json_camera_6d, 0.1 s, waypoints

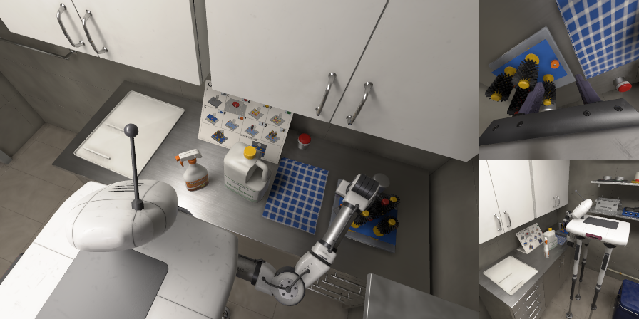R 401 149 1013, 15 30 94, -82 -50 29, 62. Base. Camera 1124, 3 -53 -85
{"arm": {"position": [0.401, 0.149, 1.013], "rotation": [-0.559, 0.811, -0.172, -0.815, -0.500, 0.293], "gripper": 0.062}, "base": [0.000, 0.000, 0.000]}

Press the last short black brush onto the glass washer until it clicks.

{"arm": {"position": [0.325, 0.123, 1.034], "rotation": [-0.561, 0.809, -0.174, -0.815, -0.503, 0.286], "gripper": 0.062}, "base": [0.000, 0.000, 0.000]}
